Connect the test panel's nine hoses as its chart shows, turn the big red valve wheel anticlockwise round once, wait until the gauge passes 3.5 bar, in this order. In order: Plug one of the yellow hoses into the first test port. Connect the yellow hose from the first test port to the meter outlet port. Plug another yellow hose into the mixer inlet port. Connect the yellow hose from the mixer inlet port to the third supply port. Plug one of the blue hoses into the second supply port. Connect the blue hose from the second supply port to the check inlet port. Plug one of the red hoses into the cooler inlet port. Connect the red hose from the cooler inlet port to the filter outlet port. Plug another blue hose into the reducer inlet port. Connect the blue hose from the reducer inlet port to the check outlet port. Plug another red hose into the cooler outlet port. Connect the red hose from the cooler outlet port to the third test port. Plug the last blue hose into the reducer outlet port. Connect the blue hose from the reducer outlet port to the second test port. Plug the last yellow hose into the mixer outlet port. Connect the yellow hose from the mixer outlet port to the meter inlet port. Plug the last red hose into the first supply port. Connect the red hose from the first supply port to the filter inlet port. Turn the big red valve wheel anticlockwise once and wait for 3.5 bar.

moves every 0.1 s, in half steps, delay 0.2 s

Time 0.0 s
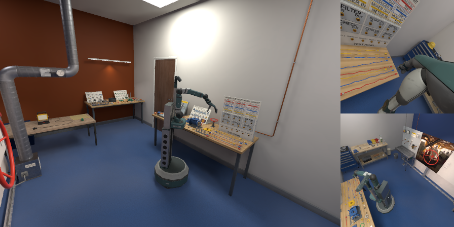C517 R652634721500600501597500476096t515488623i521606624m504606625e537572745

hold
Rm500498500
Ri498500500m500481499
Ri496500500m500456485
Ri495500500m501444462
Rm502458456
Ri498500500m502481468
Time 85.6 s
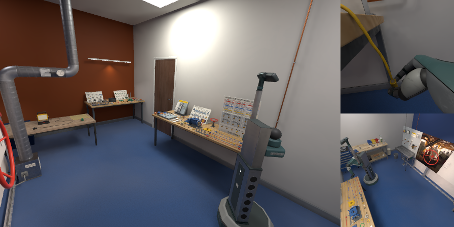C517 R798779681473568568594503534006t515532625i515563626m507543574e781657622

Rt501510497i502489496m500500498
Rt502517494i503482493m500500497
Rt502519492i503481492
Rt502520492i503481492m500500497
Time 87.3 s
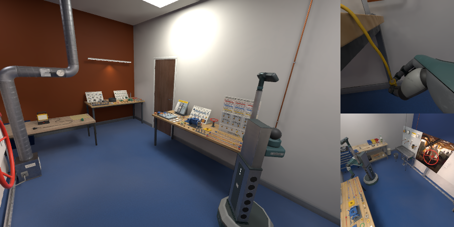C517 R798779681473568568594503534002t515535624i519559626m507545563e781657622

R512458484490490482500
R515444481485486478500t504519493
R519426480481480471500
R519414477475476465500
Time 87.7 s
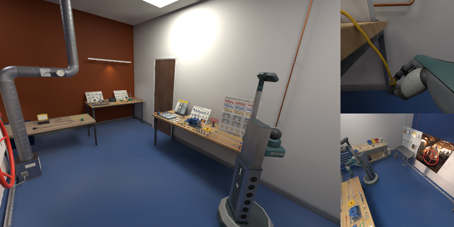C517 R800770677478576561591493542002t515535624i519559626m507545563e784646624

R514412483474472464500
R508412489474470464500
R501412493475468465500
R499412496475466465500
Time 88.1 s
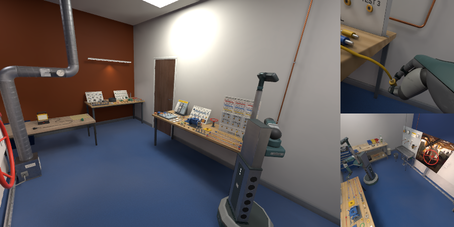C517 R804754673488589545579481559002t515535624i519559626m507545563e786629623

R499414499475466465500t505519493
R497414503477464466500
R490414510478464468500
R486414517477462469500
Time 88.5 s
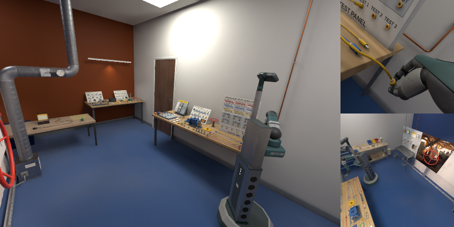C517 R805736671504596527555475580002t516535624i519559626m507545563e784608620

R481414523477462469500
R478412526478460471500
R478412529480460472500
R478414529481460471500
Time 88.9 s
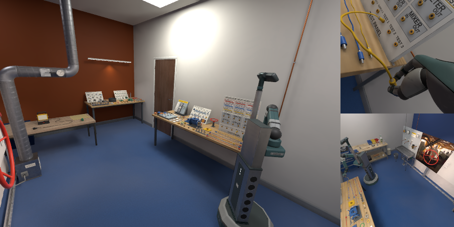C517 R803717674522596514524480595003t517534624i519559626m507545563e777589614

R478416529481460471500
R477418533480460472500
R475424546480460475500
R473430557480458475500
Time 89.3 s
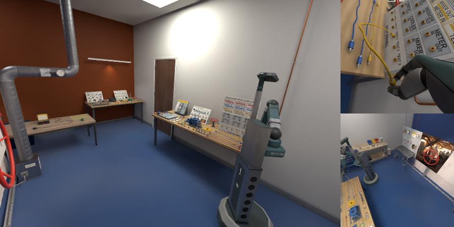C517 R799698680540591510490493599003t517534624i519559626m507545563e769575607

R470434568478458476500
R469438573478456476500
R467440574480456478500
R469440576480458478500
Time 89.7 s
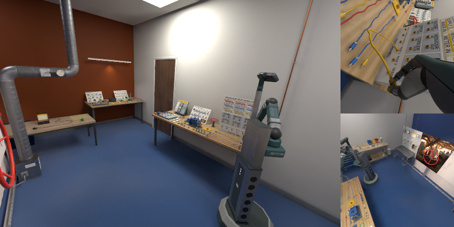C517 R793681695555582512456516589003t518535624i519559626m507545563e762570604

R477446575481462482500
R487458571484468485500
R507482559491480489500
R522502543
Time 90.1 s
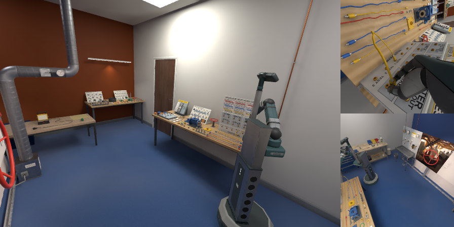C517 R789669712563576518437536569003t518535624i519559626m507545563e759575609

R523508528
R517506517500502500500
R507504507
hold
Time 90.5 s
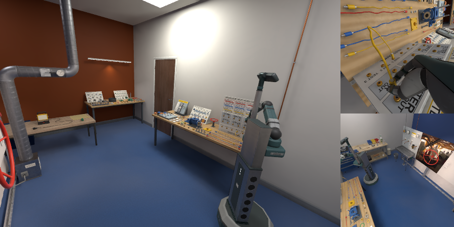C517 R793670719564575518436538567003t518535624i519559626m507545563e761580614

Rt504519493
hold
hold
hold
